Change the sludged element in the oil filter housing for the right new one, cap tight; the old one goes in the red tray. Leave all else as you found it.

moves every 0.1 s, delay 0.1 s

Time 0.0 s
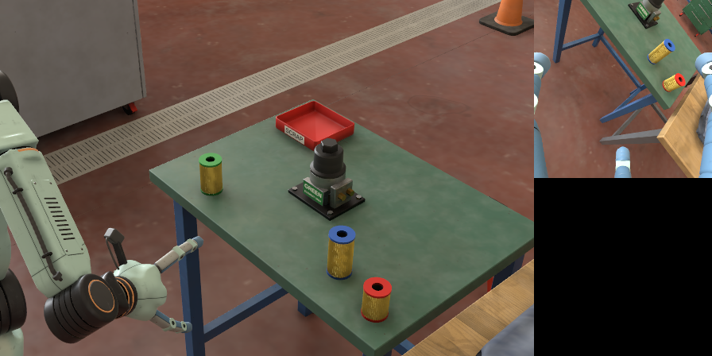C535 R460717485536552577592493462142t500418647i571541647m429541647e393641498

hold
B503501500
B511503500
B523506500
B535509500
B544512500
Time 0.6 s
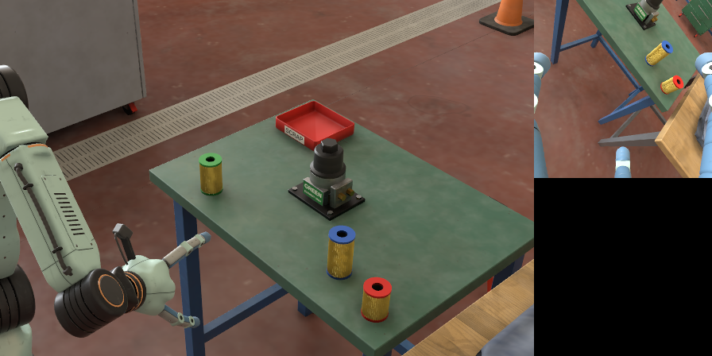C535 R464717490536552578592493462142t500418647i571541647m429541647e396641501

B552514500
B558515500
B562516500
B563517500
B562517500
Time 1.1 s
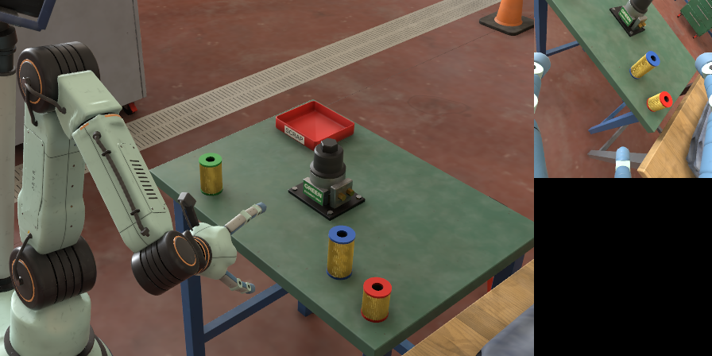C535 R488717511536552577592493462142t500418647i571541647m429541647e418641521

B560516500
B555514500
B548512500
B540511500
B529508500
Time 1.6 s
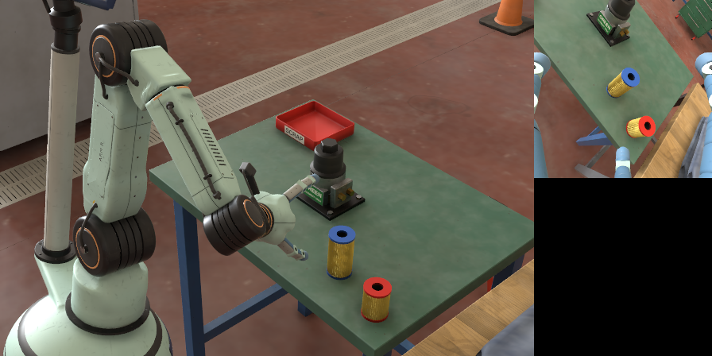C535 R512718532536552577592493462142t500418647i571541647m429541647e443641542

B518505500
B507502500
hold
hold
hold
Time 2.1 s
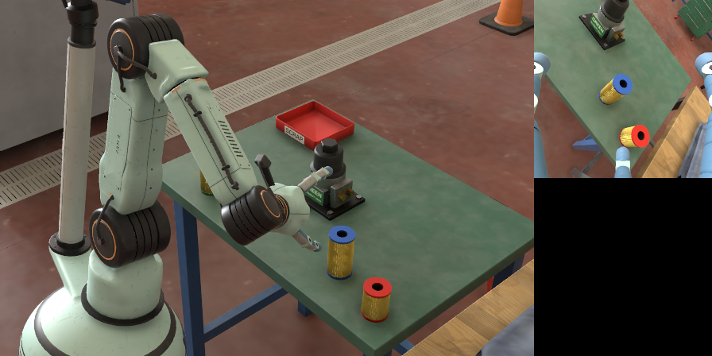C535 R516717536536552577592493462142t500418647i571541647m429541647e449641549

hold
hold
hold
R499504504498498501500t500505500i495497500m505497500
R497508509496495503500t500512500i490494500m510494500
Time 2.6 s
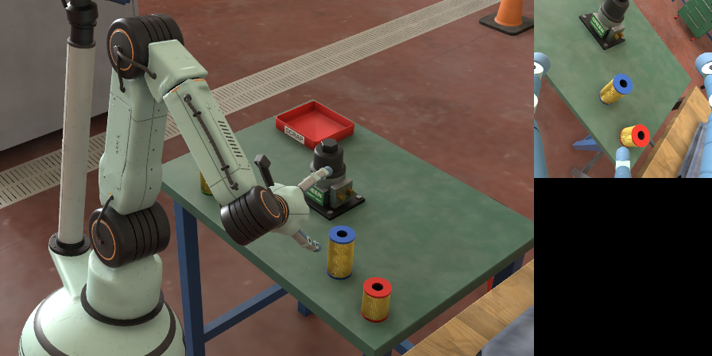C535 R516718536535553577592493463142t500418647i571541647m429541647e449641548

R493515516493491505500i490494500m510494500
R489523521489487507500t500509499i491495499m509495499
R486529526484483508500t500506500i491495500m509495500
R483530526482480507500t500506500i490495500m510495500
R483529523480478504500t500506500i490494500m510494500
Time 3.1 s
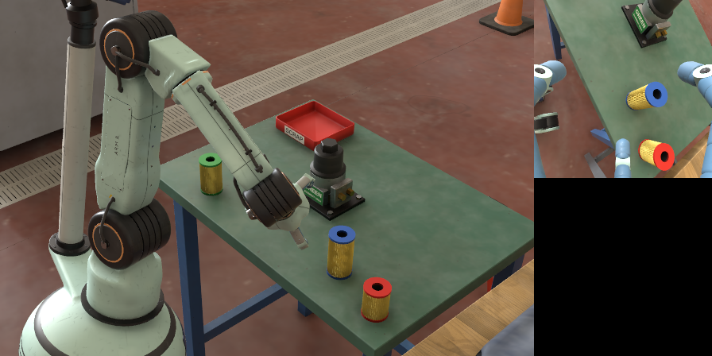C535 R511728545514568572598498482116t500433647i557533647m443533647e446641550

R484527520480477502500t500507500i491495500m509495500
R487523517480477499500t500507500i496498500m504498500
R490519515480477496500t500508500i497498500m503498500
R495515514482477493500t500499500
R499512515484476490500t500504500i488493499m512493499
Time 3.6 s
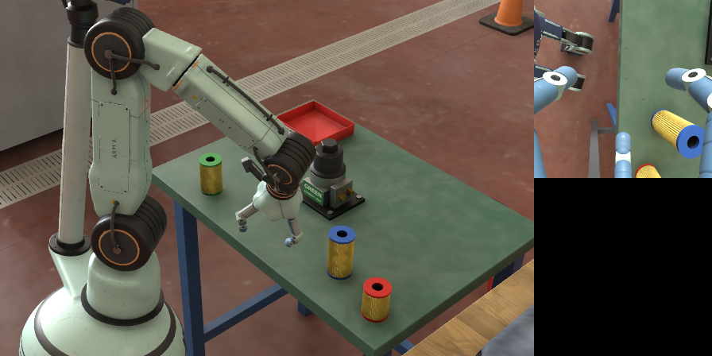C535 R503743556488592538596501529092t500444647i546527647m454527647e439640549

R502509516486476488500t500502500i499500500m501500500
R505505518488476486500t500505500
R507501523490476484500t500503500i505503500m495503500
R509498527492476483500
R508495532495476483500
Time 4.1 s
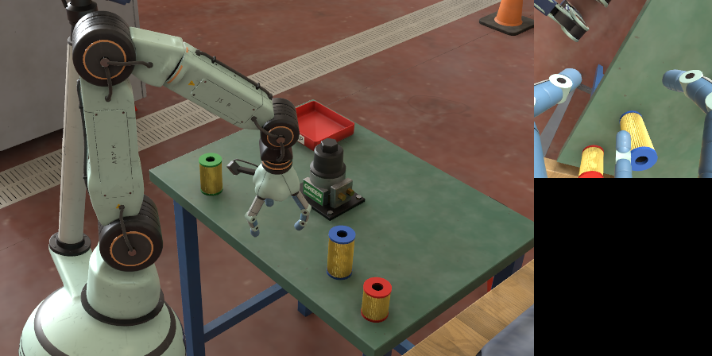C535 R506747566501599511572491569087t500447647i544526647m456526647e433640543

R507492535498476483500
R505489540500476482500
R502486544502476482500
R498483548504476482500
R494482548506476484500
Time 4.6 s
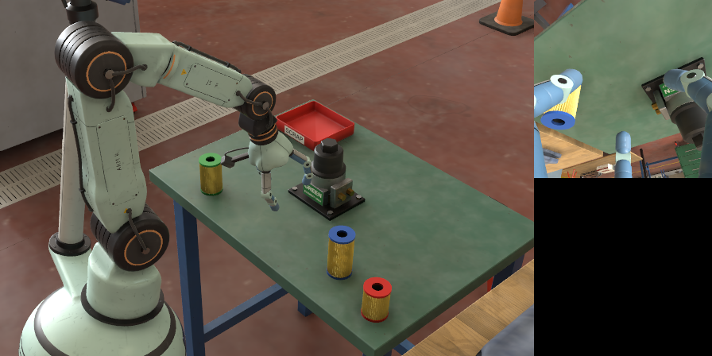C535 R510742585526596513533478592088t500448647i545526647m455526647e431640533

R491482543506479487500
R490484535506483489500
R491489524505489493500
R494494514503493496500
R497497507
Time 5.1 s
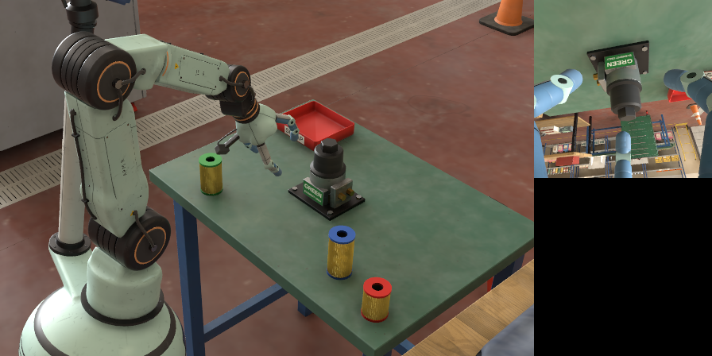C535 R506733607540586533493467594088t500448647i545526647m455526646e432641525

R499499502501499500500
R500500500
hold
hold
R503500502500504501500
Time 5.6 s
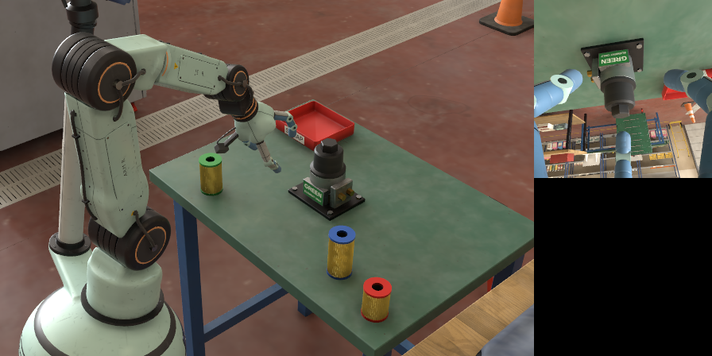C535 R505732608540585535490466594088t500448647i545526647m455526647e432641525

R507500505500508503500
R514500509499514507500
R520500513499521510500
R525500518499527513500
R528500520499531515500
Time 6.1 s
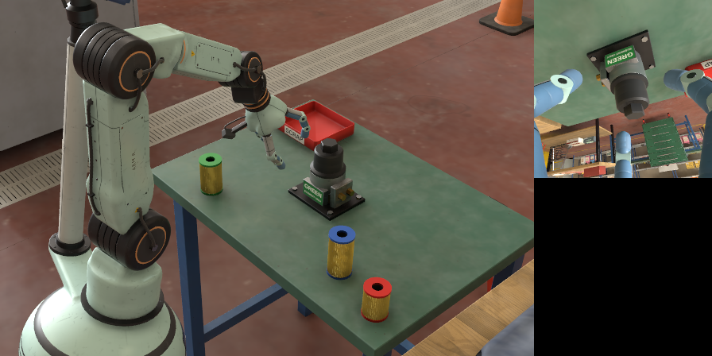C535 R511732612538589526514467593088t500448647i545526647m455526647e439640532

R531500521499533515500
R531500521499533515500
R530499521499532515500
R531500520499533515500
R529502519499533514500
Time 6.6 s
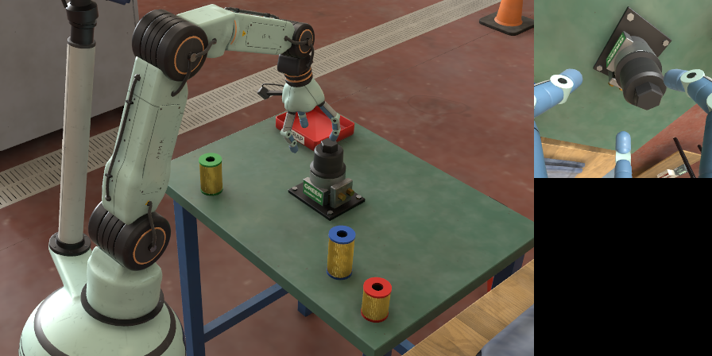C535 R527732622520598506572481567088t500448647i545526647m455526646e459644556

R527505517499533512500t500501500i499499500m501499500
R520512512500534509500t500505500i494496500m506496500
R512519508500535506500t500501500i499499500m501499500
R505524503500535502500t500505500i494496500m506496500
R501527501501535500500t500499500i502501500m498501500
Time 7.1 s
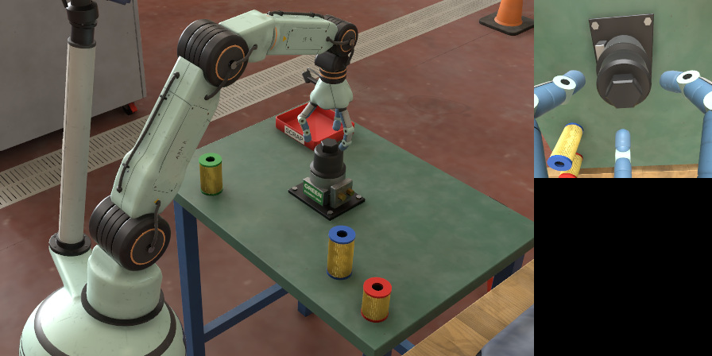C535 R539739629500600499600500503081t500451647i542524647m458524647e476656571

R500526500501532499500
R500523500500525500500t500501500i500501500m500501500
R500518500500514500500i499499500
R500513500t500505500i496498500m504498500
R500507500t500505500i496497500m504497500
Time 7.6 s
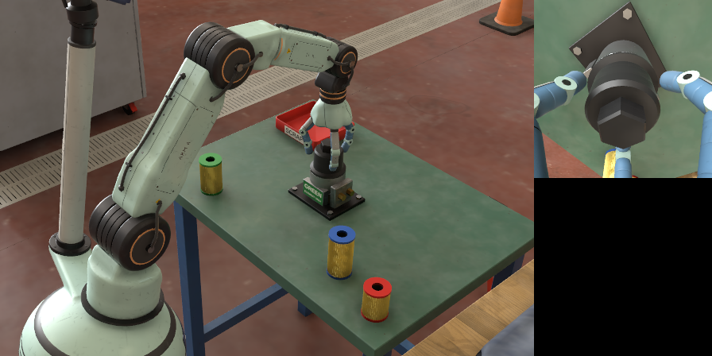C535 R539751629500600500592500460079t500452647i541524647m459524647e479658574

R500503500500500500500t500505500i496498500m504497500
Rt500505500i496498500m504497500
Rt500505500i496498500m504498500
Rt500505500i496497500m504498500
Rt500500499i496497500m500501500
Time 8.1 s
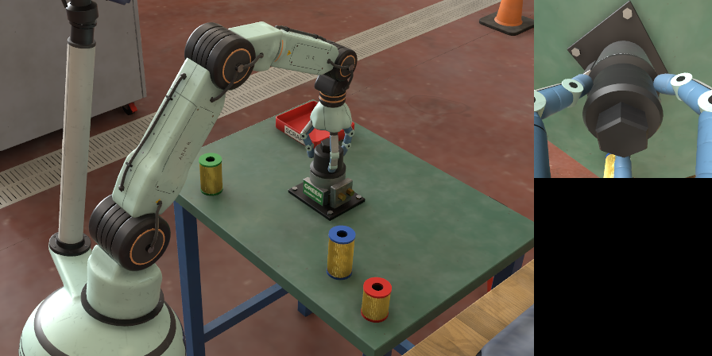C535 R539752629500600500591500460068t500459647i536521647m463521647e479659574

Rt500505499i494497499m506496499
Rt500517496i481489494m520488494
Rt500527492i470483487m532481487
Rt500529489i466481484m535480484
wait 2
R500499500500477499500t500525492i470482487m531481487
R501499499500455500500t500523492i473483488m529482488
R501499499500446500500t500522493i476482490m529486489
